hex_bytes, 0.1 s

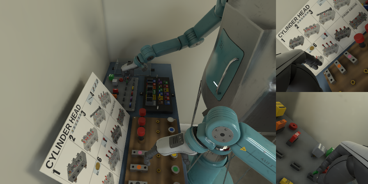R -70 615 846, -9 100 2, -98 -9 18, 0, tips 15 38 124, 16 53 126, 7 45 63. L 90 500 266, 3 100 0, 100 -3 -8, 96, tips 15 12 123, 21 -106 124, 4 -106 125. Base. Camera 647, 0 64 77, 100 0 0

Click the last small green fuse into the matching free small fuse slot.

7FE7FD784800800800FFA800800800800800800800800800800800800800800800000800800800800800800800800800800800800
